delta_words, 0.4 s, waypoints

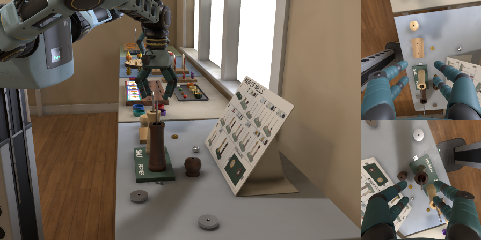R -67 277 1111, 0 100 0, -95 0 32, 51, tips 19 -34 131, 19 34 131, -19 33 131, -19 -34 131. L -100 201 1448, 0 100 0, 100 0 3, 50, tips 19 33 131, 19 -33 131, -19 -33 131, -19 33 131. Base. Camera 542, 0 31 95, 100 -1 0

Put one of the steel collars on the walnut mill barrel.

R right 36 down 16 near 73 tipaway 0 open 1t500500500i500500500m500501500r500499500 L right 0 tipaway 0 open 1t500501501i500500500m500500500r500500500 B500500500
